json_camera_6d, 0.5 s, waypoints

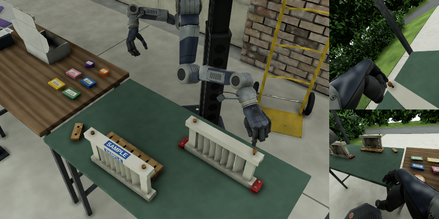R -130 -338 1769, 54 80 26, -58 58 -58, 56, tips 15 11 124, 21 82 126, 4 82 125, -12 83 122, -28 85 109. L 330 123 1145, 12 91 40, -28 -35 89, 0, tips 21 -44 80, 18 -48 125, 6 -44 75, -10 -40 66, -22 -38 60. Base. Camera 1109, -2 -72 -69
{"right": {"position": [-0.130, -0.338, 1.769], "rotation": [0.609, -0.165, -0.776, -0.579, 0.576, -0.577], "gripper": 0.056, "thumb": [0.015, 0.011, 0.124], "index": [0.021, 0.082, 0.126], "middle": [0.004, 0.082, 0.125], "ring": [-0.012, 0.083, 0.122], "little": [-0.028, 0.085, 0.109]}, "left": {"position": [0.330, 0.123, 1.145], "rotation": [-0.953, 0.215, -0.212, -0.279, -0.354, 0.893], "gripper": 0.000, "thumb": [0.021, -0.044, 0.080], "index": [0.018, -0.048, 0.125], "middle": [0.006, -0.044, 0.075], "ring": [-0.010, -0.040, 0.066], "little": [-0.022, -0.038, 0.060]}, "base": [0.000, 0.000, 0.000]}

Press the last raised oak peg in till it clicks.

{"right": {"position": [-0.130, -0.338, 1.770], "rotation": [0.609, -0.165, -0.776, -0.579, 0.576, -0.577], "gripper": 0.056, "thumb": [0.015, 0.011, 0.124], "index": [0.021, 0.083, 0.126], "middle": [0.004, 0.082, 0.125], "ring": [-0.012, 0.084, 0.122], "little": [-0.028, 0.085, 0.109]}, "left": {"position": [0.340, 0.130, 1.142], "rotation": [-0.939, 0.250, -0.235, -0.311, -0.329, 0.891], "gripper": 0.000, "thumb": [0.021, -0.044, 0.080], "index": [0.017, -0.047, 0.124], "middle": [0.006, -0.044, 0.075], "ring": [-0.010, -0.040, 0.066], "little": [-0.023, -0.039, 0.061]}, "base": [0.000, 0.000, 0.000]}
